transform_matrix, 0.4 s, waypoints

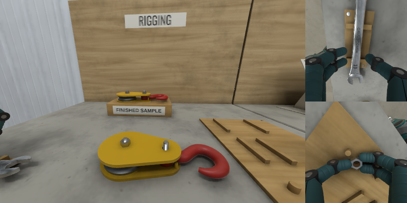R 342 -331 -1, 0 -1 -100, -75 66 0, 12, tips 0 -16 128, 12 13 130, -12 13 130. L 334 356 45, 0 0 -100, 100 1 0, 34, tips 0 26 145, 12 -25 147, -12 -25 146. Base. Head 4 14. Camera 201 7 174, 97 7 -24, 7 -100 0
right matrix: -0.664 -0.748 0.000 0.342 -0.748 0.664 -0.006 -0.331 0.005 -0.004 -1.000 -0.001; gripper: 0.012; thumb: 0.000 -0.016 0.128; index: 0.012 0.013 0.130; middle: -0.012 0.013 0.130
left matrix: -0.009 1.000 -0.002 0.334 1.000 0.009 -0.003 0.356 -0.002 -0.002 -1.000 0.045; gripper: 0.034; thumb: 0.000 0.026 0.145; index: 0.012 -0.025 0.147; middle: -0.012 -0.025 0.146
base: 0.000 0.000 0.000
head: 0.068 0.245

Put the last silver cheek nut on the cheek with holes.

right matrix: -0.583 -0.813 0.000 0.343 -0.813 0.583 -0.007 -0.326 0.006 -0.004 -1.000 0.037; gripper: 0.000; thumb: 0.000 -0.012 0.127; index: 0.012 0.009 0.129; middle: -0.012 0.009 0.129
left matrix: -0.007 1.000 -0.002 0.335 1.000 0.007 -0.002 0.356 -0.002 -0.002 -1.000 0.045; index: 0.012 -0.025 0.146
head: 0.067 0.245
